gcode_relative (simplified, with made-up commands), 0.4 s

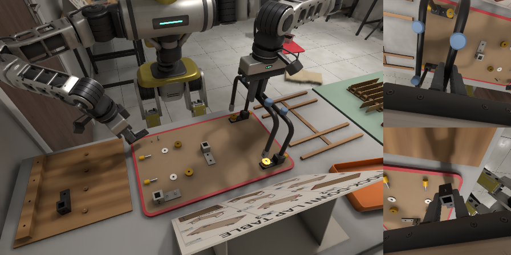R 321 -206 88, -13 26 -96, -90 -43 0, 24. L 396 175 217, 0 0 -100, 6 -100 0, 13. Base. Camera 813 -124 591, -67 17 -72, 27 96 -2

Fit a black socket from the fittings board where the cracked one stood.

T1 G91 G1 X-14.7 Y34.6 Z-8.3 A0.0 B0.0 C-18.9 S0.0
T2 G91 G1 X0.0 Y0.0 Z0.0 A0.0 B0.0 C0.0 S0.0
